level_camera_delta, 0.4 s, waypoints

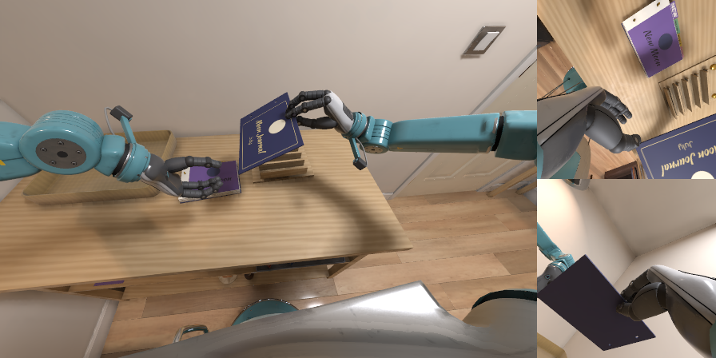R 54 236 371, -96 25 13, -25 -97 1, 0, tips 16 41 124, 22 53 126, 5 55 125. L -119 306 257, 89 24 39, 19 -97 18, 33, tips 15 -23 124, 21 -71 125, 4 -71 125. Base. Head -11 52. Camera 547, 0 79 62, 100 0 0

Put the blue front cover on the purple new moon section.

R501512472497480531500t502520492i498487494m500493497 L512478491511519499499t500500500i500499500m500500500 B500500500
